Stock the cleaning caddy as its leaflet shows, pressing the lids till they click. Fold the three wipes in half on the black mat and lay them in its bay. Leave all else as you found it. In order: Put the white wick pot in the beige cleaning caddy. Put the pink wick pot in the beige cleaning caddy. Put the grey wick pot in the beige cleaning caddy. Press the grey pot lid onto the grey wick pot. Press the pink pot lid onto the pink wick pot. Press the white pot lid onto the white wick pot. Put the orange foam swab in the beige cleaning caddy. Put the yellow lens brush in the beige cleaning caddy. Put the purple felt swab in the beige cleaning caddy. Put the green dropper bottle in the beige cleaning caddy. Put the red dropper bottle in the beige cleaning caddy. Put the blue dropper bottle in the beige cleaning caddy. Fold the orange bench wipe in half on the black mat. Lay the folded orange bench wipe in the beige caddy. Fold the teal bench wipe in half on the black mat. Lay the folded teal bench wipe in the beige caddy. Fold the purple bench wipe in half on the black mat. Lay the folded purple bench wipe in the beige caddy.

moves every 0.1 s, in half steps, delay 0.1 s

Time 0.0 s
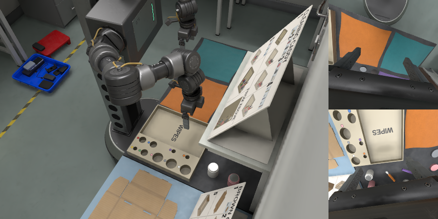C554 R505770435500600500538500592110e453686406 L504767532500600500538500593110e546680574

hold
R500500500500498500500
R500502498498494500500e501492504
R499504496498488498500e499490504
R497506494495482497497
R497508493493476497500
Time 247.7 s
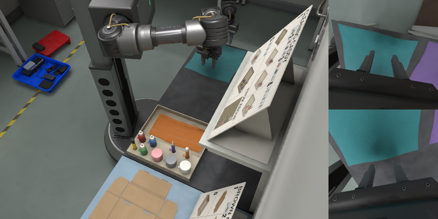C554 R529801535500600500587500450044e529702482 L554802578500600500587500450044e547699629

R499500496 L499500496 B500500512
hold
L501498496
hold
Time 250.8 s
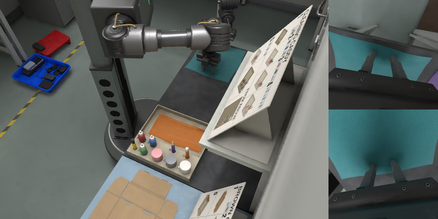C554 R529817538500600500588500453039e532715487 L554817582500600500588500453039e544712630

hold
hold
hold
R500504500502500500496 L500504500500500502496
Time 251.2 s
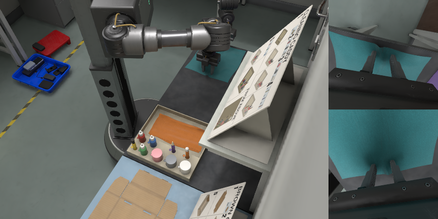C554 R529817538500600500588500453036e532715487 L554817582501600500588500453036e544712630

hold
R502504500500500500500
hold
R500504500500500500495 L500504502500500500496
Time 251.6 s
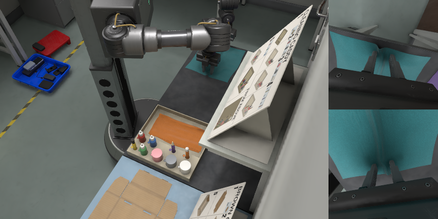C554 R529817538500600500588500453032e532715487 L554817582500600500588500453032e544712630

hold
hold
hold
R500504500500500500496 L498504502500500500495
hold
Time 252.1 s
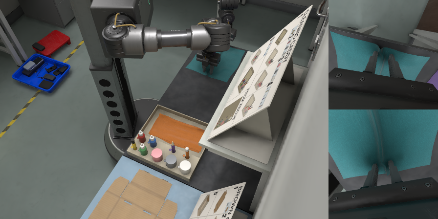C554 R529817538500600500588500453028e532715487 L554817582500600500588500453028e544712630

hold
L500504500500500502500
R500504498500500500496 L500504500500500502497
L500504500500500502506
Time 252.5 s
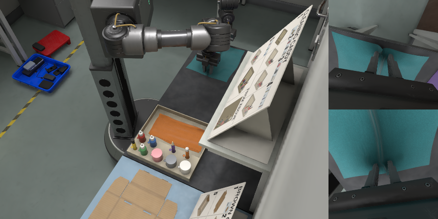C554 R529817538500600500588500453020e532715487 L554817582500600500588500453021e544712630

hold
L498504502
R502504500500500500495 L498504502500500500506
hold
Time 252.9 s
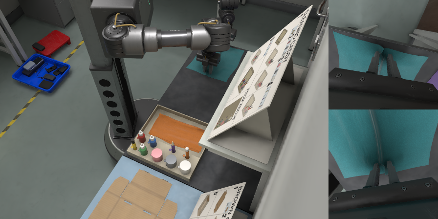C554 R529817538501600500588500453016e532715487 L554817582500600500588500453016e544712630

L500504502500500500490
R500504500500500500496 L500504502500500500495
L500504502500500502508
hold
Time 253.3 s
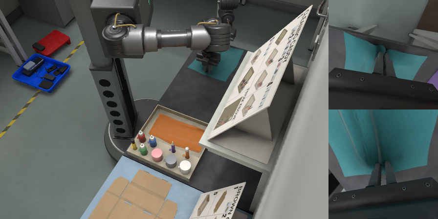C554 R529817538501600500588500453012e532715487 L554817582500600500588500453005e544712630

hold
hold
R500504498500500502496 L500504500500500500496
hold
hold
